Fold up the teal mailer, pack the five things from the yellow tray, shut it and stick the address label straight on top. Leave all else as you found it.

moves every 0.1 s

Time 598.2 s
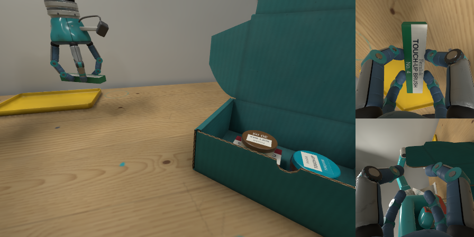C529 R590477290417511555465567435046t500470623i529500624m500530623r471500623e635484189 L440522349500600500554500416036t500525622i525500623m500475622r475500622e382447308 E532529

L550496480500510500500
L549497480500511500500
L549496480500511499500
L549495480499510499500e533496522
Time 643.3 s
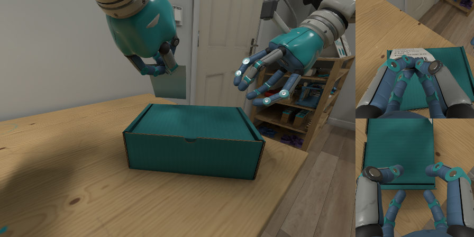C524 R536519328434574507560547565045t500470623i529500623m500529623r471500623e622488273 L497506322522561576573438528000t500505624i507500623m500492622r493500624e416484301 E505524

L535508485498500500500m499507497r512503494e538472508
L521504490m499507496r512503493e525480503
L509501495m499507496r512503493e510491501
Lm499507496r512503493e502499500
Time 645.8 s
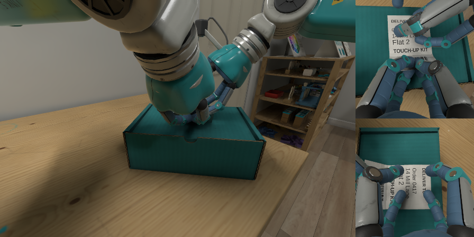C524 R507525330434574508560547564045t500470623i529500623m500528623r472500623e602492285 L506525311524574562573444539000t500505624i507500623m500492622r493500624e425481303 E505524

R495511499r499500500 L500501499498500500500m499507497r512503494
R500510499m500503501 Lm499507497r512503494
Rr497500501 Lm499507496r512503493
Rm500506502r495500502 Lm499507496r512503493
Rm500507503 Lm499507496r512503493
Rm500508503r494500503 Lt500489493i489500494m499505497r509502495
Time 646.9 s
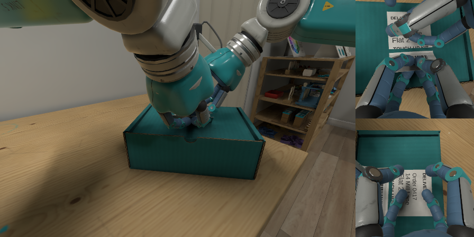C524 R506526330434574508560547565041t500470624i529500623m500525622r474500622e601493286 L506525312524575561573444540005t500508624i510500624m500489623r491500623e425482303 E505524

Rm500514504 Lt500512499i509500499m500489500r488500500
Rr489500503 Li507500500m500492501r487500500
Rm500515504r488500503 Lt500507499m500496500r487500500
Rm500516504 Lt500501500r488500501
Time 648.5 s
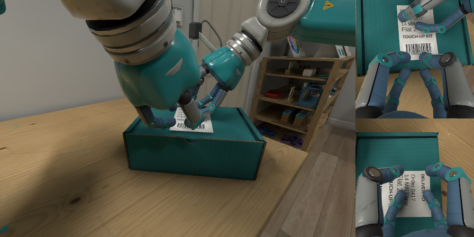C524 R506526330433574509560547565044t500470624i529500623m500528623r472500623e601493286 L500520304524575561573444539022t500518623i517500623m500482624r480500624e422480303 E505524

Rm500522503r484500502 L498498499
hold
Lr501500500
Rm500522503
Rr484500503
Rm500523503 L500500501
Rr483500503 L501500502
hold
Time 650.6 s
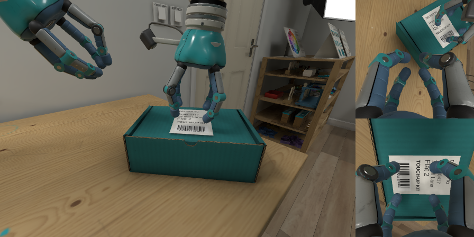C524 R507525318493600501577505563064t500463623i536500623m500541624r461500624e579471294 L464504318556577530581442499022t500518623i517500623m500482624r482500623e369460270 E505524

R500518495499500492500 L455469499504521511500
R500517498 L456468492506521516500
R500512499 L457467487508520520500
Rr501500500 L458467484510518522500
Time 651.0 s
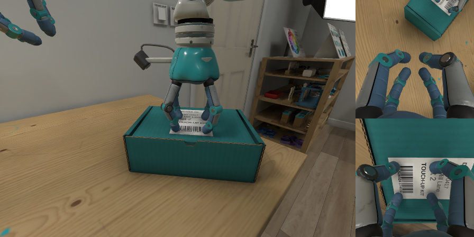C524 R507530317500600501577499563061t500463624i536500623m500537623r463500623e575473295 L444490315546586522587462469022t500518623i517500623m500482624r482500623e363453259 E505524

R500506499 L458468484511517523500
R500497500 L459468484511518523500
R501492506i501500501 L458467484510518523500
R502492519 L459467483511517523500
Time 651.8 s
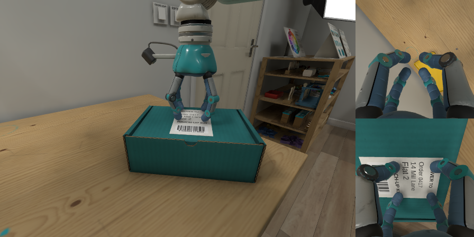C524 R508529328500600500577500563060t500463624i537500623m500537623r464500623e572472295 L412467303503593537568525431022t500518623i517500623m500482624r482500623e360444238 E505524

R500509501
R500509500
hold
R501509499
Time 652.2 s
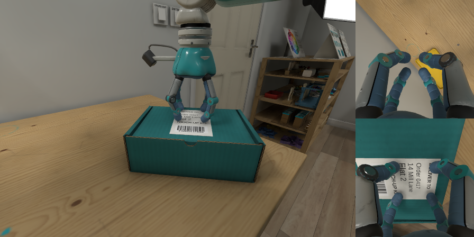C524 R508530328500600501577499563060t500463624i536500623m500536623r463500623e572473295 L411466303502593538567527430022t500518623i517500623m500482624r482500623e360444238 E505524

Rm500501501
hold
R501504499t500506500i495500501m500496501r505500500
R501493499i495500500
R498479499498501502500t500506500i495500500r505500500
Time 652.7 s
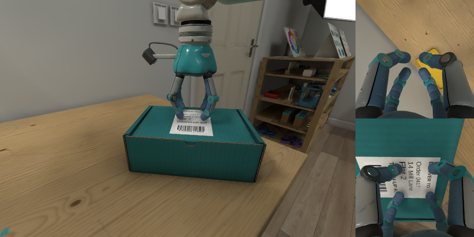C524 R508528328500600500577500563052t500468624i533500623m500534623r467500623e572472295 L411466303502593538567527430022t500518623i517500623m500482624r482500623e360444238 E505524

R490466497498503508500i495500500m500495500r505500500
R481462493498506515500t500505498i493500498m500493498r507500498
R472465491497509522500t500501500i498500500m500498500r502500500
R466468491496510527500m500499500
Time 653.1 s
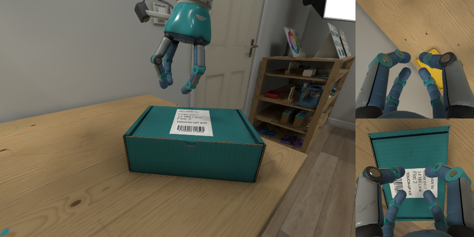C524 R498513325475597498581522555044t500472623i528500623m500529623r472500623e575469295 L411466303502593538567527430022t500518623i517500623m500482624r482500623e360444238 E505524

R463469490495511529500i501500501r499500501
R463469489495511529500
R463470490496511529500
R462470490496512529500
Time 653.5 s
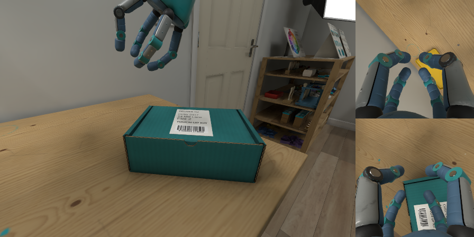C524 R481500321437577499571559539045t500471623i529500623m500529623r471500623e578475294 L411466303502593538567527430022t500518623i517500623m500482624r482500623e359444238 E505524

R462470489496512529500
R465473490496510527500
R472478492497508522500
R481484494498506515500
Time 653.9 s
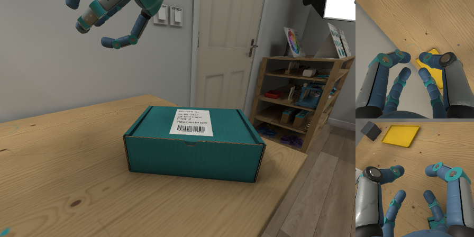C524 R466489318414551506550582526045t500471623i529500623m500529623r471500623e578483294 L411466303502593538567527430022t500518623i517500623m500482624r482500623e360444238 E505524

R491492496499503507500
hold
hold
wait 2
B500500501
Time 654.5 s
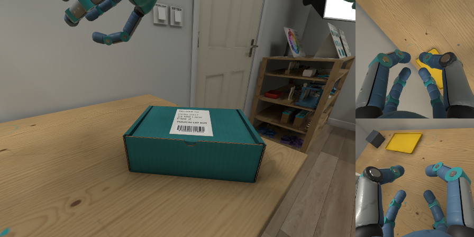C524 R465488317412548507548584524045t500471623i529500623m500529623r471500623e577484293 L411466303502593538567527430022t500518623i517500623m500482624r482500623e360444238 E505524

B498500507
B496500517
R499498498 B494500529
R498498497 L499498497 B492501538
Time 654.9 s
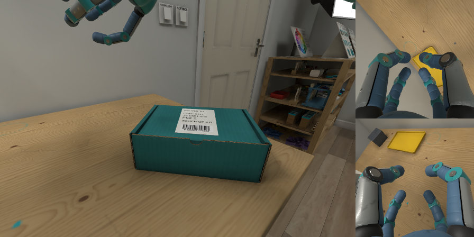C524 R465488317412548507548584524045t500471623i529500623m500529623r471500623e577484293 L411466303502593538567527430022t500518623i517500623m500482624r482500623e359444238 E505524

L499499498 B489502547
B487503557
B485504568
R499499499 L499499499 B484505578
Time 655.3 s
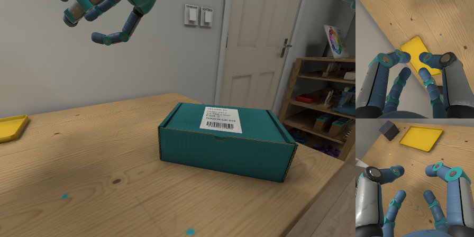C524 R465488317412548507548584524045t500471623i529500623m500529623r471500623e577484293 L411466302502593538567527430022t500518623i517500623m500482624r482500623e359444238 E505524

R499499499500499501500 B483506587
B481508595
R500498500 L500499499 B479509600
R500498500 L500498498 B479511606
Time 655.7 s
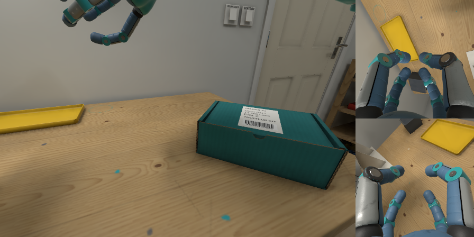C524 R464488317412547506547585525045t500471623i529500623m500529623r471500623e577485293 L411466302502593538567527430022t500518623i517500623m500482624r482500623e359444237 E505524

R499499500 B479513609
B479515610
B479517609
B480520605
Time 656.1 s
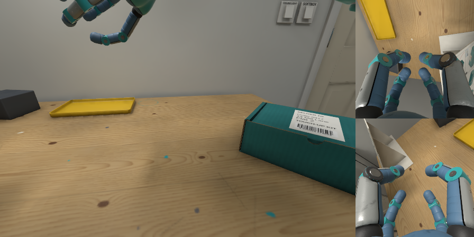C524 R464488317412547506547585525045t500471623i529500623m500529623r471500623e577485294 L410466302502593538567527430022t500518623i517500623m500482624r482500623e359444237 E505524

L500499500 B481522600
R500499500 B481524595
B482526587
B484528579
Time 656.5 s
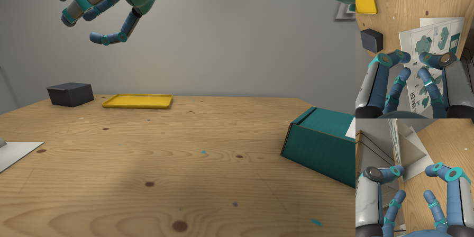C524 R464488317412547506547585525045t500471623i529500623m500529623r471500623e577485294 L410466302502593538567527430022t500518623i517500623m500482624r482500623e359444237 E505524

B486530571
B489532563
R501499500 L501499500 B492533552
B496534536
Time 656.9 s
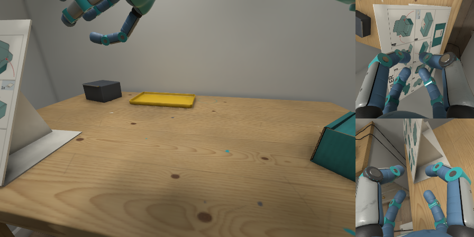C524 R464488317412547506547585525045t500471623i529500623m500529623r471500623e577485294 L410466302502593538567527431022t500518623i517500623m500482624r482500623e359444237 E505524

R501499501500501500500
L500499500
R501499500 L501499500
L501498499
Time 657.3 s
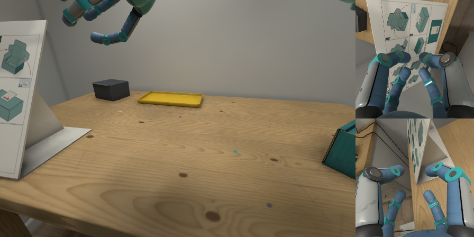C524 R464488317412547507547585525045t500471623i529500623m500529623r471500623e577484293 L411467302502593538567527430022t500518623i517500623m500482624r482500623e359444237 E505524

hold
hold
R501498499
hold
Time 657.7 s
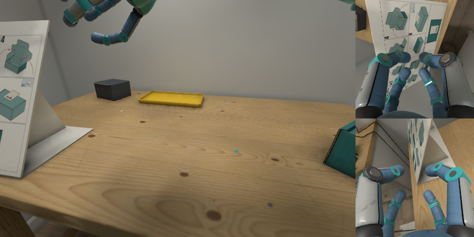C524 R465488317412547507547585524045t500471623i529500623m500529623r471500623e577485293 L411466302502593538567527430022t500518623i517500623m500482624r482500623e359444237 E505524

hold
hold
R491508502t500503499i497500499m500497499r503500499 B500500500
R481518504t500507498i491500498m500491498r509500498
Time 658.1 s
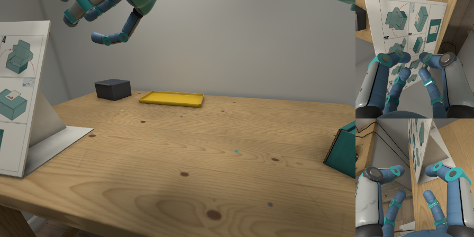C524 R464490318412547507547585524044t500471623i529500623m500529623r471500623e576485293 L411467303502593537566526430022t500518623i517500623m500482624r482500623e359444237 E505524

R470525501t500503499i497500499m500497499r503500499
R473531512500501500500t500506498i492500497m500492497r508500497 L503499504500501500500
R473535515t500498501i503500501m500503501r497500501 L505500508
R468531507 L500499500
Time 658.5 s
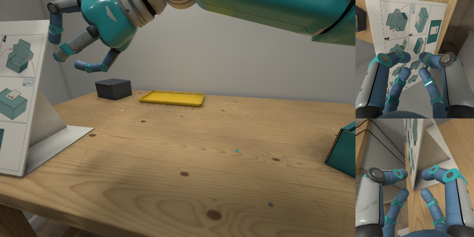C524 R452503321412547507547585524032t500477622i522500621m500522621r478500621e564491291 L412467304502593537566527430022t500518623i517500623m500482624r482500623e359444238 E505524

R468525501 L496497493
R476519502m500502501 L497498495
R488511503 L499500499500499500500
R495503500500500500500
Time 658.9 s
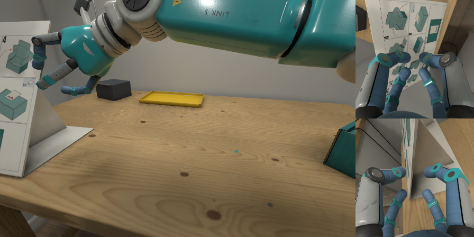C524 R442512323412547507547585524039t500474623i527500623m500527623r473500623e554494290 L411467303502593538566527430022t500518623i517500623m500482624r482500623e359444237 E505524

L500498498
L499498498
hold
hold
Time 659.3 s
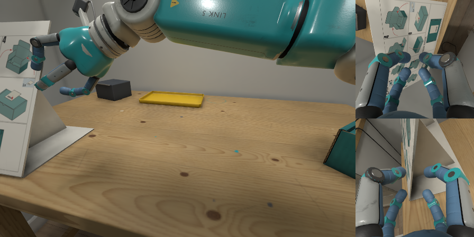C524 R441512322412547507547585524040t500474623i527500623m500527623r473500623e554494290 L410466302502592538567527431022t500518623i517500623m500482624r482500623e359444237 E505524

hold
R501498500
hold
hold
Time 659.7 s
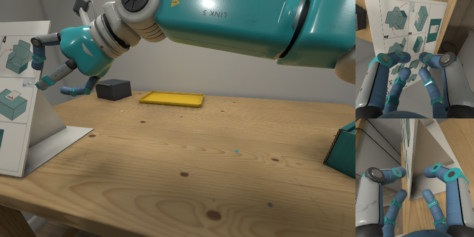C524 R441512323412547507547585524040t500474623i527500623m500527623r473500623e554494290 L410466302502593538567527431022t500518623i517500623m500482624r482500623e359444237 E505524

R500498499
hold
hold
Re501496501
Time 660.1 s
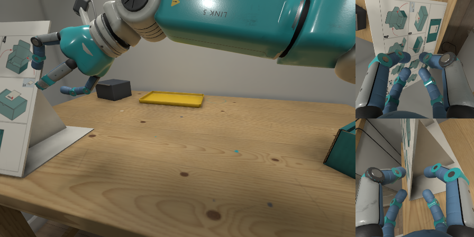C524 R441511323412547507547585524040t500474623i527500623m500527623r473500623e554494290 L410466302502593538567527431022t500518623i517500623m500482624r482500623e359444237 E505524

Re502488504
R500498499e503482506
Re503480506
R498500499t500505500i496500500m500495500r505500500e500483504
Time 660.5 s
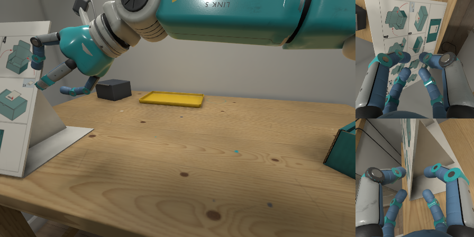C524 R441511323412547507547585524040t500474623i527500623m500527623r473500623e555487292 L410467302502593538567527431022t500518623i517500623m500482624r482500623e359444237 E505524

R492502499e492492500
R486505498t500505500i495500500m500495500
R481507497t500505500i495500500m500495500r505500500
R480508498t500505500i495500500m500495500r505500500
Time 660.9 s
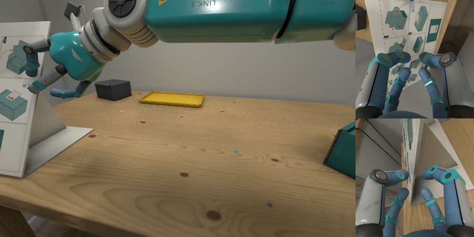C524 R436514322412547507547585524028t500480623i522500623m500521623r478500623e550486291 L410467302502593538567527431022t500518623i517500623m500482624r482500623e359444237 E505524

R482507499t500505500i495500500m500495500r505500500
R486506499t500505500i495500500m500495500r505500500
R490503499t500505500i495500500m500495500r505500500
R493501499t500505500i495500500m500495500r505500500
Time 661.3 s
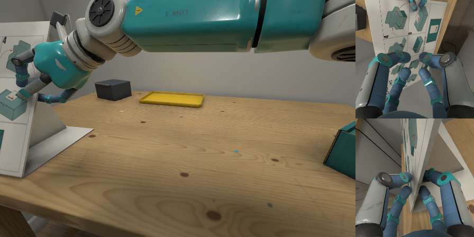C524 R430517322412547507547585524016t500486623i516500623m500516623r484500623e542488288 L410467302502593538567527431022t500518623i517500623m500482624r482500623e359444237 E505524

R496500499t500505500i495500500m500495500r505500500
Rt500505500i495500500m500495500r505500500
Rt500499500i495500500m500494500r505500500
Rt500499500i495500500m500494500r506500500
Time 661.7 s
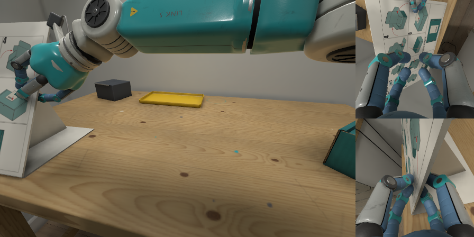C524 R429517322412547507547585525008t500490624i511500623m500511624r489500624e541488287 L410467302502592538567527431022t500518623i517500623m500482624r482500623e359444237 E505524

Ri494500499m500494499r501500499
Rt500502499i498500499m500497498r503500498
R499499499t500508496i490500494m500489493r512500493
R502499500t500514492i482500488m500481487r521500487
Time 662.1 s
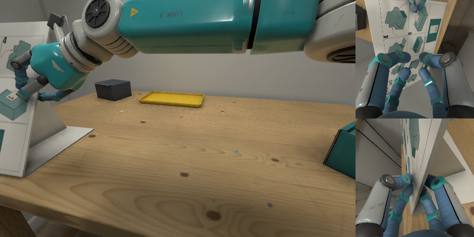C524 R429517322412547507547585524005t500490623i509500623m500508623r490500623e541488287 L410467302502593538567527431022t500518623i517500623m500482624r482500623e359444237 E505524

R512498503t500515491i479500485m500478485r523500485e513497506
R523498506t500509495i484500491m500483490r518500490
R529498508i485500491
R531498507
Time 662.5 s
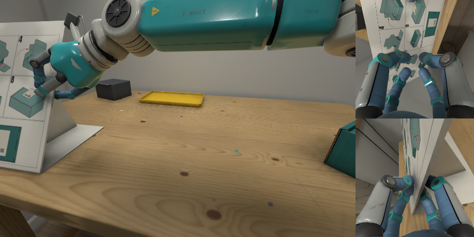C524 R437517324412547507547585524003t500492622i508500623m500508623r491500623e549487290 L410466302502593538567527431022t500518623i517500623m500482624r482500623e359444237 E505524

R531498505
R532498504500501500500
R532498501
R532499499
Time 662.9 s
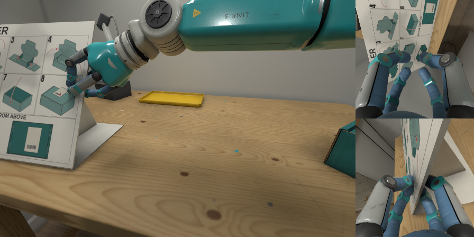C524 R450517326412547507548585524003t500492622i508500623m500508623r491500623e563488293 L410466302502593538567527431022t500518623i517500623m500482624r482500623e359444237 E505524

R532498497
R531498496501501500500
R527498495
R521498496t500510495i483501489m499481488r519501488
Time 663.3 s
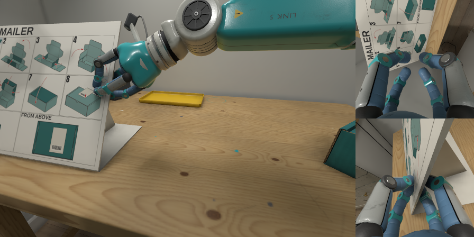C524 R463517325412547509548585524002t500492622i508500623m500508623r491500623e577487293 L410466302502593538567527431022t500518623i517500623m500482624r482500623e359444237 E505524

R511498498t500511494i481501487m499479486r521501486
Rt500512492i479501485m499477484r523501484
R500498499i478501485m499477484r524501483
Rt500512492i479501485m499477484r523501484
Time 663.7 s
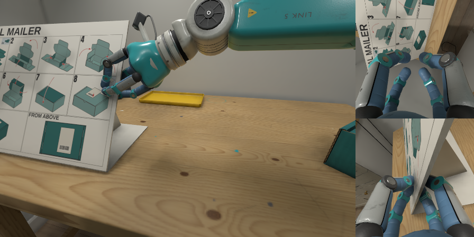C524 R466517325412547508548585524002t500492622i508500623m500507623r491500623e580487293 L410466302502593538567527431022t500518623i517500623m500482624r482500623e359444237 E505524

Rt500508495i486501491m500485490r516501490 Lt500505500i506500500m500494500r494500500
Rt500502499i496500498m500496498r504500498 Lt500514500i514500500m500486500r486500500
Rt500499500i501500500m500501500r499500500 Lt500521500i522500500m500478500r479500500
Rt500498500i502500500m500502500r497500500 Lt500519500i519500500m500481500r481500500
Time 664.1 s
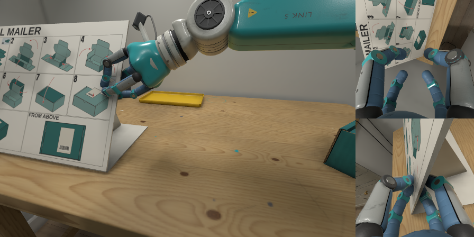C524 R466517325412547508548585524004t500491622i509500623m500509624r490500624e580487293 L410466302502593538567527431046t500530624i529500623m500471624r471500623e359444237 E505524

Rt500497500i503500500m500503500r496500500 Li513500500
Rt500495500i505500500m500506500r494500500
Rt500484500i515500499m500516499r487500499 Lt500501500
Rt500478500i523500499m500522499r480500499
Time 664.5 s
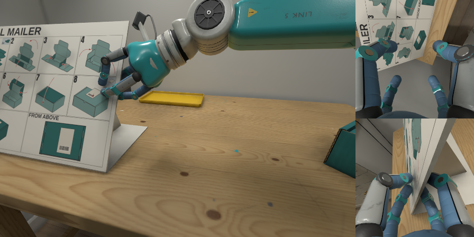C524 R466517325412547508548585524018t500484623i515500623m500515623r484500623e580487293 L410466302502593538567527431069t500542623i541500623m500459624r459500623e359444237 E505524

Rt500474501i527500500m500526500r475500500
Rm500520500r480500500
Rt500491500m500512500
hold
